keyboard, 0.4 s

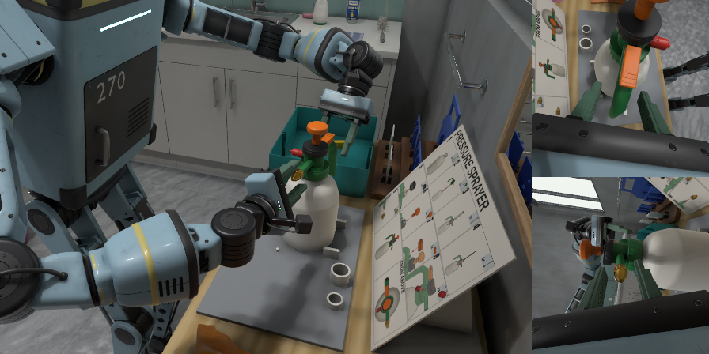R 65 429 656, 53 1 85, 29 94 -19, 40. L 152 443 801, -34 76 -55, -85 0 52, 54. Base. Camera 651, 1 55 84, 100 -1 0

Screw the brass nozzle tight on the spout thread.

R> a9 r1 s12 L> d5 r12 w8 x1
